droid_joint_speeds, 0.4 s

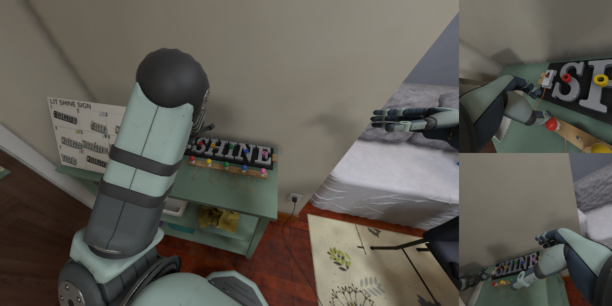R joints 146 61 68 109 35 -24 27, 487 -125 385, -1 95 -31, 96 -8 -26, 81, tips 13 -10 103, 18 89 104, 3 90 105, -11 90 102. L joints 141 -6 -25 112 8 -8 58, 491 412 83, 10 -3 -99, -33 -95 -1, 36, tips 13 -15 105, 20 -63 106, 5 -64 105, -8 -34 55. Torso joints 684. Base. Camera 126 35 558, 62 31 -72, 44 -90 0

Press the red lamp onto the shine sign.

[0.00, -0.01, 0.00, -0.01, 0.00, 0.00, 0.00, 0.00, 0.000, 0.000, 0.000, 0.000, 0.000, 0.000, 0.000, 0.000, 0.000, 0.000, 0.000, 0.000, 0.07, -0.15, -0.02, 0.21, -0.14, 0.10, -0.35, 0.55, 0.000, 0.000, 0.000, 0.000, 0.000, 0.000, 0.000, 0.000, 0.000, 0.000, 0.000, 0.000, -0.001, 0.000, 0.000, 0.000]
